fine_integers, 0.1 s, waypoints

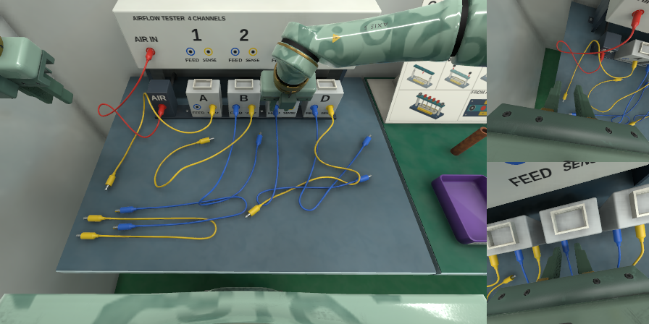R 578 -91 79, 34 1 -94, 1 -100 -1, 26. L 469 338 213, 34 0 -94, -1 -100 0, 26. Base. Head 0 59. Camera 155 0 507, 51 0 -86, 0 -100 0
57848,-9053,7855,-30866,-73,-5422,2577,46885,33819,21311,30939,-137,5357,2576,0,0,0,16,10296

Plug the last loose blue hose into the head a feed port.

56178,-12036,11349,-30882,-42,-5388,2577,46824,33839,21365,30929,-68,5364,2576,24,37,-3,107,10215
